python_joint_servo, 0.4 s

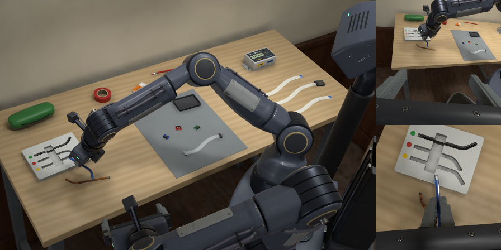R joints -14 66 26 62 -67 64 72, 640 16 62, 36 -12 -93, -26 -96 2, 6. L joints 37 -5 -3 100 39 86 81, 369 315 311, 40 -73 -55, -82 -56 15, 110. Torso joints 510. Camera 171 953 1250, 12 -71 -69, -95 -28 12
right.servo_j([-0.240, 1.144, 0.461, 1.088, -1.164, 1.125, 1.250])
right.gripper.move(0.006)
left.servo_j([0.642, -0.082, -0.047, 1.747, 0.689, 1.503, 1.419])
left.gripper.move(0.110)
torso.move(0.510)

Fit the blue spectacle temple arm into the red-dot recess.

right.servo_j([-0.151, 1.149, 0.526, 1.069, -1.159, 1.029, 0.882])
right.gripper.move(0.000)
